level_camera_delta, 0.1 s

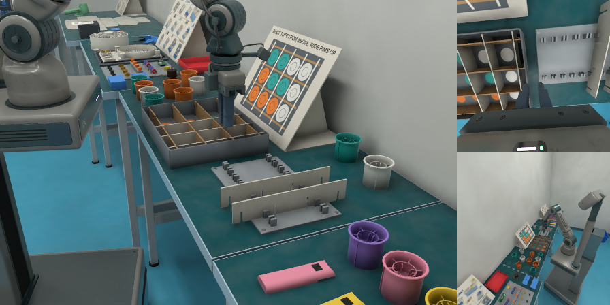R -8 364 944, 0 100 0, 37 0 -93, 18. Base. Camera 1236, 0 43 90, 100 1 0

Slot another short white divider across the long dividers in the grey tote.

R521500450500500500500 B500500500
